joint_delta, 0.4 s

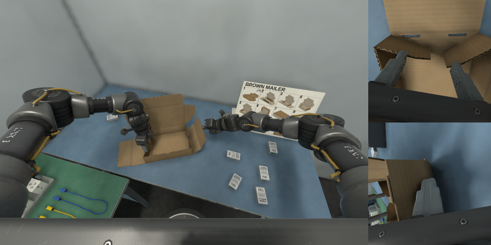R joints 63 30 -103 74 -12 8 -51, 611 -95 78, 31 71 -63, 14 -69 -71, 0. L joints 76 25 -106 88 -68 -11 59, 504 200 80, -1 0 -100, 100 -6 -1, 70. Torso joints 863. Base. Head 0 52. Camera 123 -2 752, 62 0 -79, 0 -100 0

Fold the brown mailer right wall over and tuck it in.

R499496503505500487504540 L488503495497516486492501 T499 B500500500
